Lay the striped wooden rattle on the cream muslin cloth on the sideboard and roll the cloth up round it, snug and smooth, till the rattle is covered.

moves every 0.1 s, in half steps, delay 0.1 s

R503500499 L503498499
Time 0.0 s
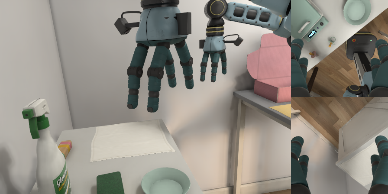C517 R559538448500600500444500417112t519434631i519566631m481566631r481434631e631508436 L507521345500600500556500583112t519566631i519434631m481434631r481566631e560503304

R503494499 L503494499
R503482499e496486499 L504482499e499484504
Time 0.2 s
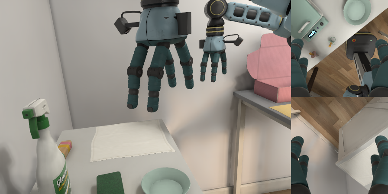C517 R559538448500600500444500417112t519434631i519566631m481566631r481434631e631508436 L507521345500600500556500583112t519566631i519434631m481434631r481566631e560503304

R504466501e497468501 L504466501e499466502
R504448501e497452501 L504448501e499452504
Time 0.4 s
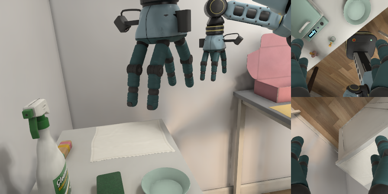C517 R559537448500600500444500417112t519434631i519566631m481566631r481434631e630508435 L507520345500600500556500583112t519566631i519434631m481434631r481566631e560503305

R504436499e492450497 L504436499e498446512
R503436499e491452495 L503436499e499446515
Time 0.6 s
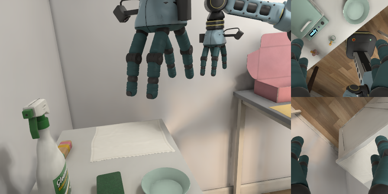C517 R559532448500600500444500417112t519434631i519566631m481566631r481434631e631504436 L507515345500600500556500583112t519566631i519434631m481434631r481566631e560499304

R503444499e492452497 L502442501e499448510
R502448501e496452499 L502448501e498450506
